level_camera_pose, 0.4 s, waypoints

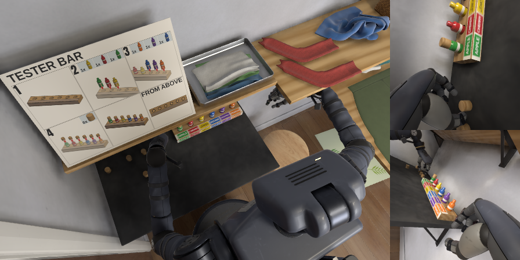R 357 1013 614, -51 85 -10, -86 -50 13, 10, tips 15 29 124, 15 65 125, 6 43 74, -10 40 66, -21 39 60. L -174 1035 415, -40 91 13, -32 0 -95, 21, tips 15 -22 125, 15 -72 126, 6 -43 74, -10 -40 66, -21 -39 59. Base. Camera 1085, 0 90 43, 100 0 0
R589753403449585490414450513010t500500500i500500500m500500500r500500500l500500500 L456759354460591513468500405021t500500500i500500500m500500500r500500500l500500500 B500500500

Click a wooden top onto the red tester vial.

Rt500501500i500499500m500500499 L453766356459590513468500405021
